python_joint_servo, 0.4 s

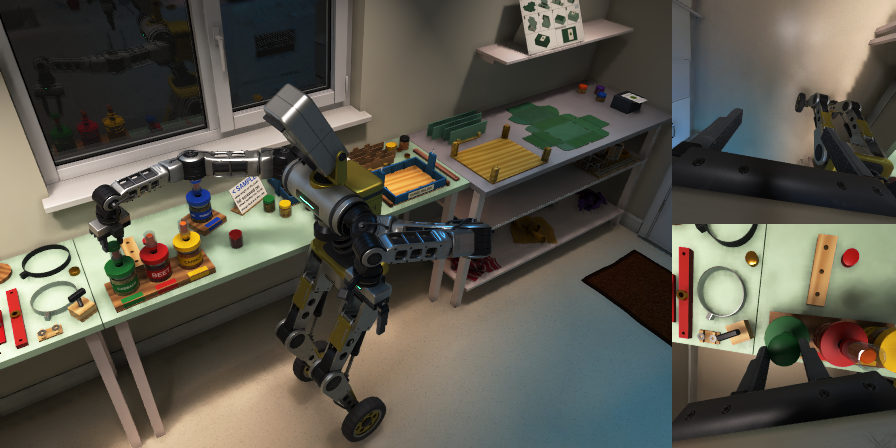R joints 94 32 -90 47 -104 93 -93, 611 -362 219, 8 -24 -97, -96 -28 -1, 41. L joints 52 121 -29 126 -59 99 -162, 222 412 335, 0 0 -100, 0 -100 0, 110. Torso joints 411. Base. Camera 815 1066 1307, -48 -62 -62, -80 60 1
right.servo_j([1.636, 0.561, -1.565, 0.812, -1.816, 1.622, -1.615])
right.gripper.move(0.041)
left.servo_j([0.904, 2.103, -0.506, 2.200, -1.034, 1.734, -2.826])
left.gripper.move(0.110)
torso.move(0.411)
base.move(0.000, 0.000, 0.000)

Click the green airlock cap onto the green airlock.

right.servo_j([1.606, 0.559, -1.569, 0.804, -1.819, 1.591, -1.614])
right.gripper.move(0.032)
left.servo_j([0.894, 2.096, -0.495, 2.198, -1.035, 1.737, -2.818])
